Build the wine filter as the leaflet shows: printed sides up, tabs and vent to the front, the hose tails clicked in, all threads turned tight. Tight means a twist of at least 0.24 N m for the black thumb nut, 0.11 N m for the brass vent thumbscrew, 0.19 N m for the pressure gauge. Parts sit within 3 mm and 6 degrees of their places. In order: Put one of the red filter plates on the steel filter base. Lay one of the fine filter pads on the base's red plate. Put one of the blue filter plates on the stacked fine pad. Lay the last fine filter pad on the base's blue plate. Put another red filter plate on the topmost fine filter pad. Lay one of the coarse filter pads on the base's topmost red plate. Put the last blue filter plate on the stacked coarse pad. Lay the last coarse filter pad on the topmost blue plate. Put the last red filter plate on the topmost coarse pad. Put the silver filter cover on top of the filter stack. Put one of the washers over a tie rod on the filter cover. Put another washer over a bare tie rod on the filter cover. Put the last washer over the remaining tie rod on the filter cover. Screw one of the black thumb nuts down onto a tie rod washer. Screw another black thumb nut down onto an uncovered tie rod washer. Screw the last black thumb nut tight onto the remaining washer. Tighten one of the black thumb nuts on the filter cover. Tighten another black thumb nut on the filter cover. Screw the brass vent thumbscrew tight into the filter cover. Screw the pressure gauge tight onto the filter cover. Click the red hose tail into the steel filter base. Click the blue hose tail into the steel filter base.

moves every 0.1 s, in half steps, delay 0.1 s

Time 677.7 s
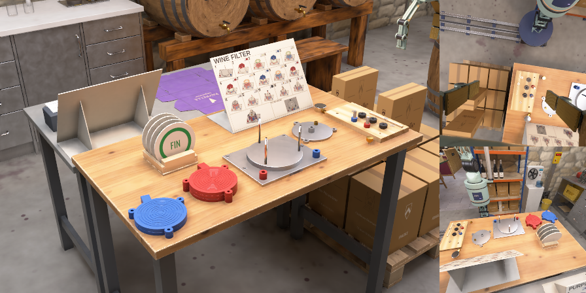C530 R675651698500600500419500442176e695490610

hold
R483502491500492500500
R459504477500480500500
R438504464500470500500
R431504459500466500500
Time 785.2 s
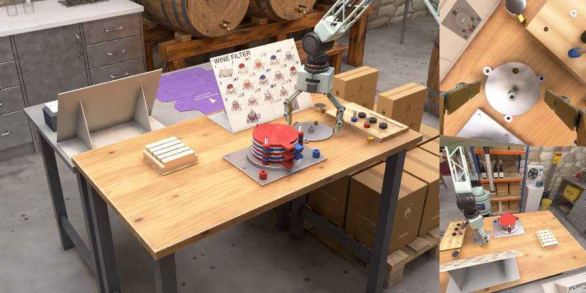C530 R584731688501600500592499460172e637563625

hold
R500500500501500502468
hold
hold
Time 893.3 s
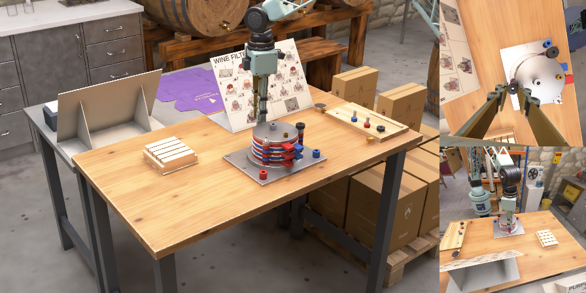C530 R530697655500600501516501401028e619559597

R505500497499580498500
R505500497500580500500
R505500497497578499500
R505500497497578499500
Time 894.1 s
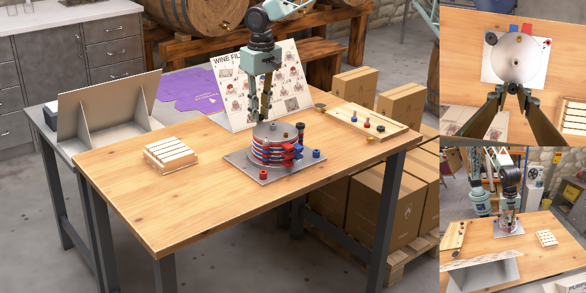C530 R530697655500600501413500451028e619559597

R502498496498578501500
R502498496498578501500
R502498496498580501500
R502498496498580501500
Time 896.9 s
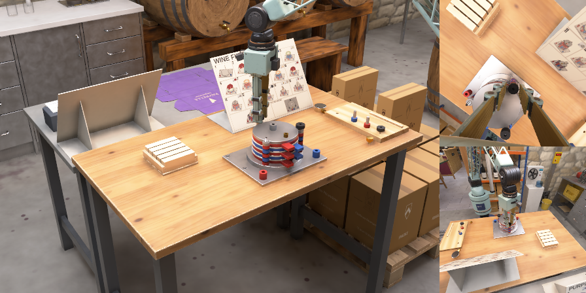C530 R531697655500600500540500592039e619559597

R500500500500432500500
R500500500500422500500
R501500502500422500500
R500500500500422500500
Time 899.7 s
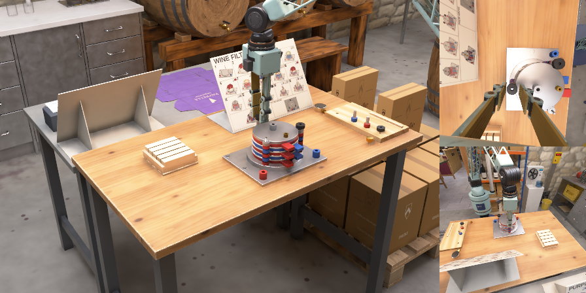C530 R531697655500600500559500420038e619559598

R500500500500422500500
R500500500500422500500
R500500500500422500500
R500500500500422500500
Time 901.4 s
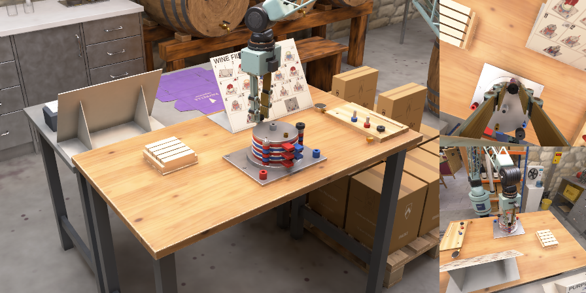C530 R531697655500600500567500575038e619559598

hold
hold
hold
R500500500500516500500
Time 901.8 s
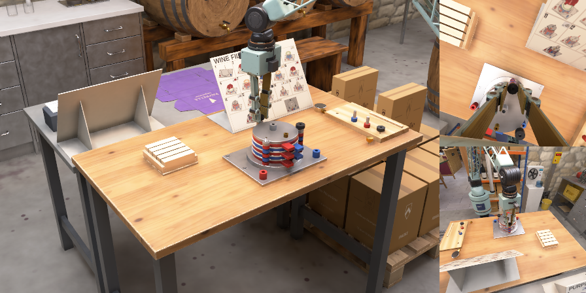C530 R531697655500600500567500575030e619559598

R500500500500548500500
R500500500500572500500
R500500500500578500500
R500500500500578500500
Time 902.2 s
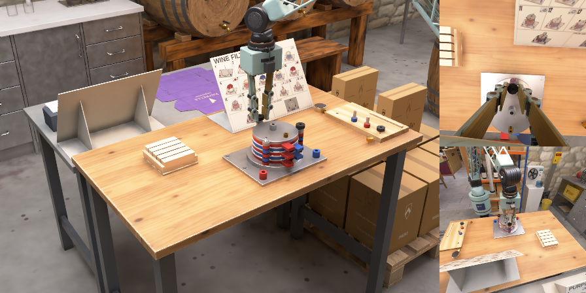C530 R531697655500600500591500542030e619559598

R500500500500578500500
R501500502500578500500
R503500501500578500500
R503498501500578500500
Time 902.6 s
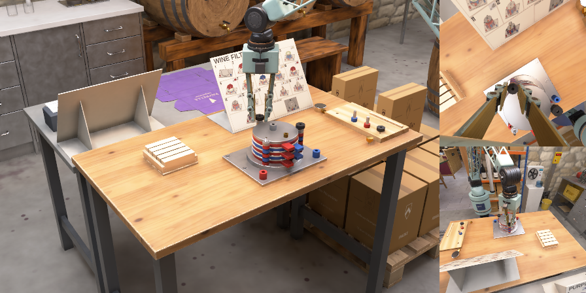C530 R530697655500600500598500483030e619559598

R503498501500578500500
R503498501500578500500
R504498500500578500500
R504498500500578500500
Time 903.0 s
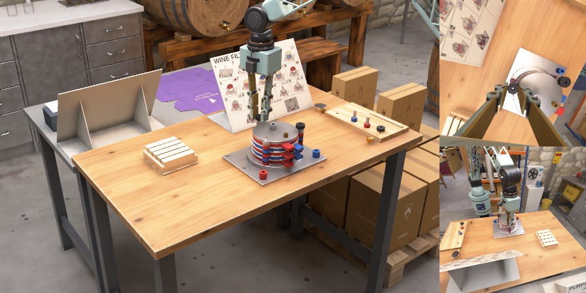C530 R530697655500600500571500429030e619559598

R504498500500578500500
R504498500500578500500
R506498499499578498500
R506498499501578497500
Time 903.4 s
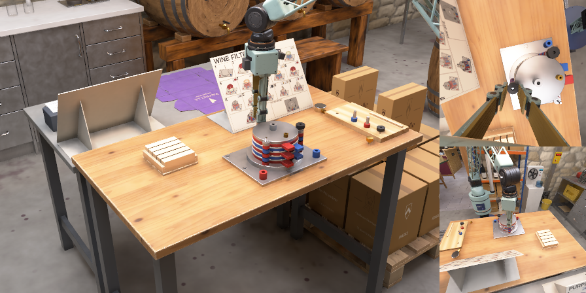C530 R530697655499600500517500402030e620559598

R505498497501578497500
R505498497499578498500
R505498497499578498500
R505498497499578498500
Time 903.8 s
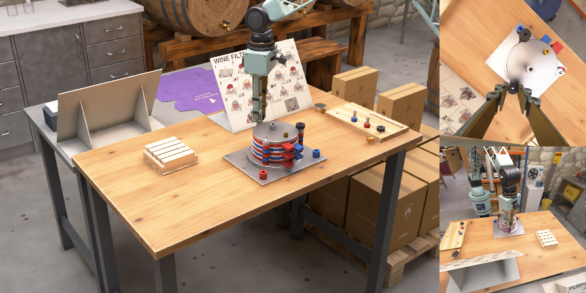C530 R530697655499600501457500410030e620559598

R505498497499576498500
R505498497497578499500
R504498495497578499500
R504498495497578499500
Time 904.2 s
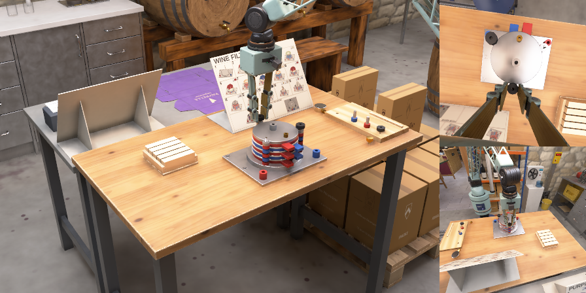C530 R530697655500600501413500450030e619559598

R504498495497578499500
R504498495497578499500
R503498494498578501500
R503498494500578500500
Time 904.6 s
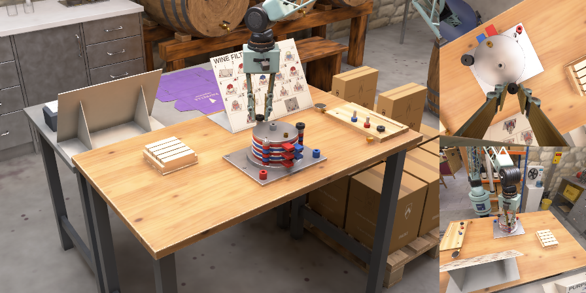C530 R531697656500600501400500509030e619559598

R501498495498578501500
R501498495498578501500
R501498495498578501500
R500498496498578501500
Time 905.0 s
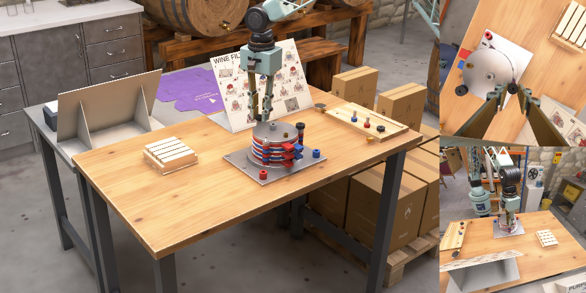C530 R531697655500600501424500565030e619559598

R500498496498578501500
R500498496498578501500
R500498496498578501500
R500498496498578501500
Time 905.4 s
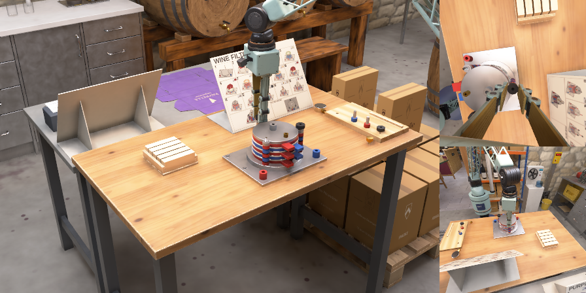C530 R531697655500600500475500597030e619559598

R498498497500576500500
R498498497500570500500
R499498498498556501500
R499498498501536502500
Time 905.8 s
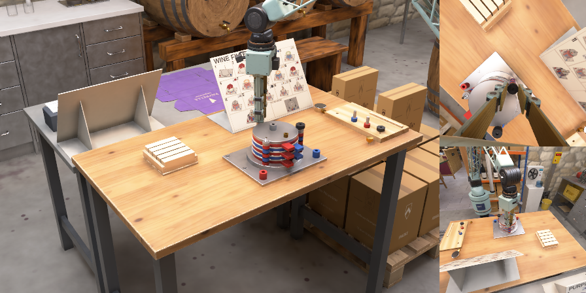C530 R531697655501600500530500595030e619559598

hold
R499498498498502501500
hold
R499498498500500500510
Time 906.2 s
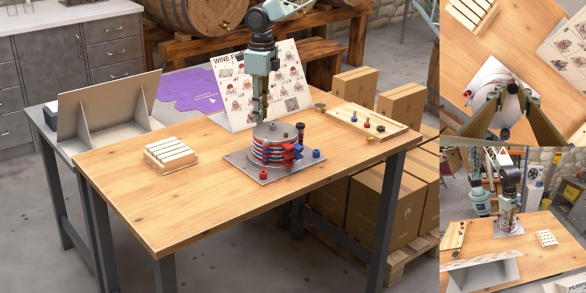C530 R531697655500600500541500591030e619559598

R499498498500500500508
hold
hold
hold
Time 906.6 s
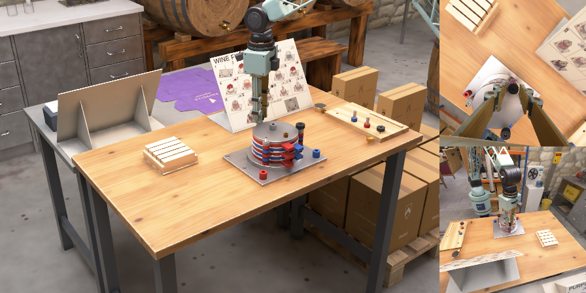C530 R531697655500600500541500591039e619559597

R500500500500478500500
R500500500500446500500
R500500500500426500500
R500500500498420501500
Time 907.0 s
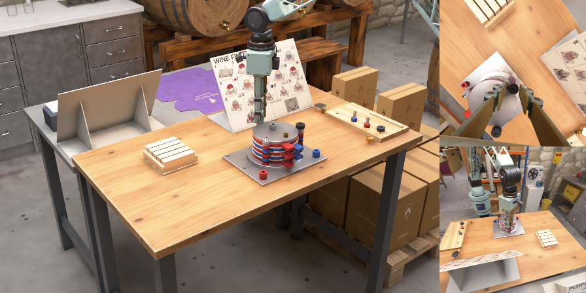C530 R531697655500600500514500599039e619559597

R500500500498422501500
R501500502500422500500
R500500500500422500500
R500500500500422500500
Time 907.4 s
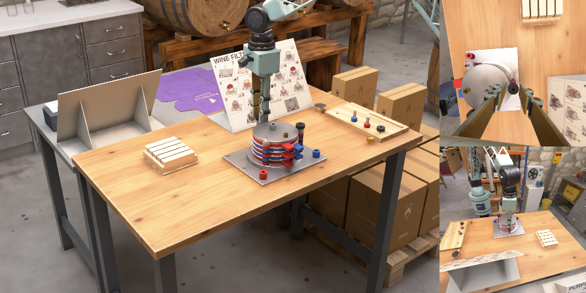C530 R531697655500600500454500589039e619559598

R500500500500422500500
R500500500500422500500
R500500500500422500500
R500500500500424500500
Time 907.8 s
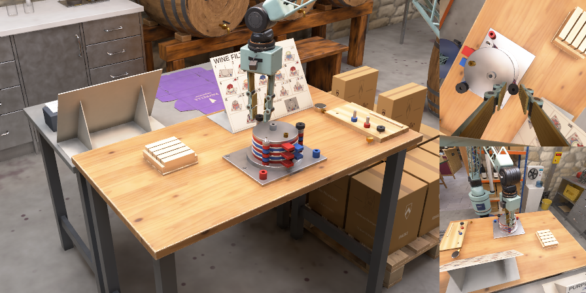C530 R531697655500600500411500546039e619559598

R500498500500422500500
R500500500500422500500
R500500500500422500500
R500500500500422500500
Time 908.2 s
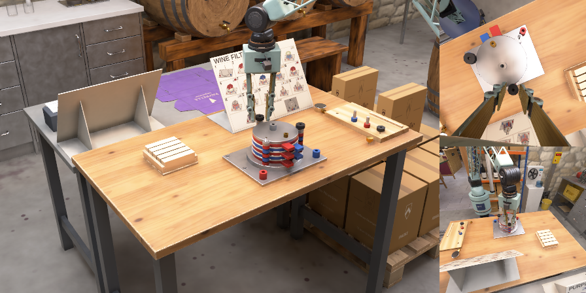C530 R531697655500600500402500480039e619559598

R500500500500422500500
R500500500500422500500
R500500500500422500500
R500500500500422500500
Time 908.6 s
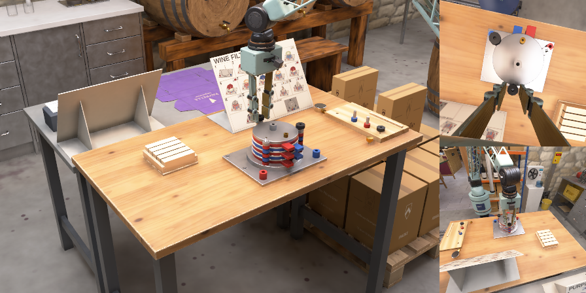C530 R531697655500600500426500432039e620559598

R500500500500424500500
R500500500500422500500
R500500500500422500500
R500500500500422500500
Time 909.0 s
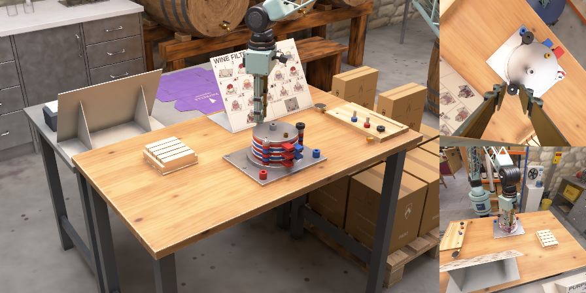C530 R531697655500600500478500402039e620559598

R500500500500422500500
R500500500500422500500
R500500500500422500500
R500500500500424500500
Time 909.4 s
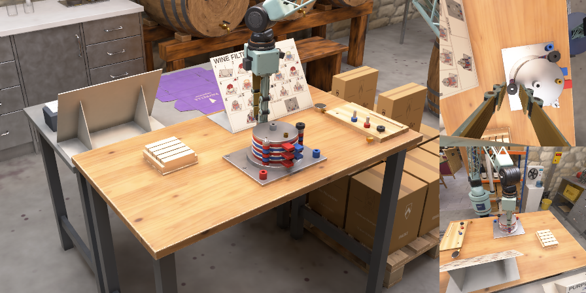C530 R531697655500600500538500408039e619559598

R500500500500422500500
R500500500500422500500
R500500500500422500500
R500500500500422500500
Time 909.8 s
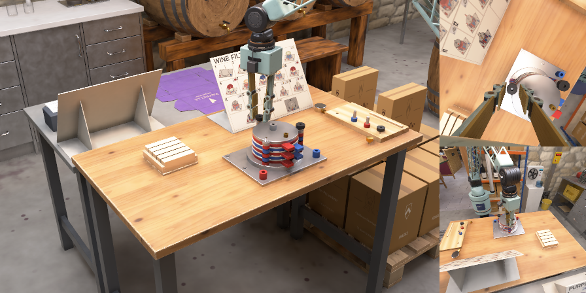C530 R531697655500600500584500446039e619559598

R500500500500422500500
R500500500500422500500
R500500500501424502500
R500500500500424500500
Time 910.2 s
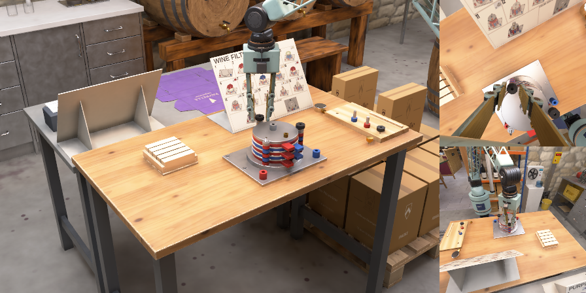C530 R531697655500600500600500505039e619559598

R500500500500422500500
R498500501500422500500
R500500500500434500500
R500502500500448500500
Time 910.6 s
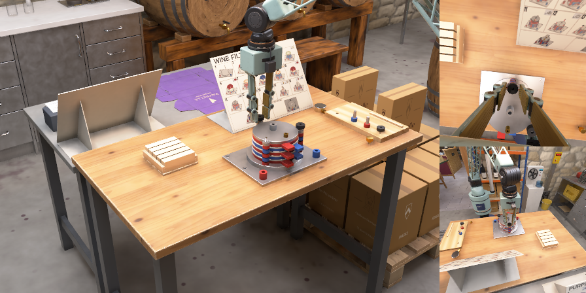C530 R531697655500600500580500560039e619559598

R500502500500468500500
hold
hold
R500500500500502500481
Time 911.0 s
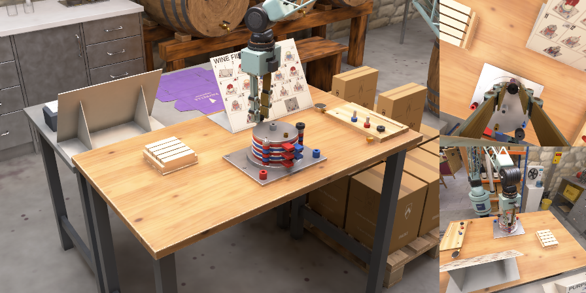C530 R531697655500600500566500575039e619559598

hold
hold
hold
R500500500500502500500
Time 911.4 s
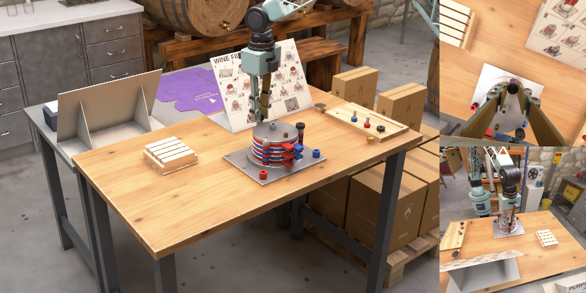C530 R531697655500600500567500574030e619559598

R500500500500526500500
R500500500500560500500
R500500500500576500500
R500500500500578500500
